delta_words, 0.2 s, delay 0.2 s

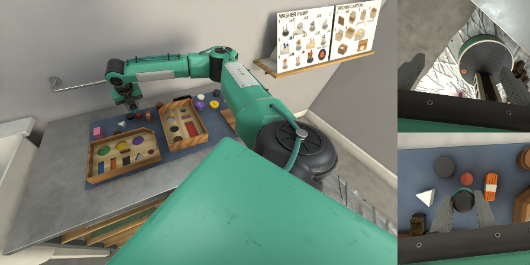R -317 466 548, -13 96 24, 87 0 49, 30. L -514 226 -57, 0 100 0, 64 0 76, 110. Base. Head -50 50. Camera 571, -1 77 64, 100 1 0

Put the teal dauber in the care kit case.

R right 98 down 1 away 24 cw 10 close 11 L right 0
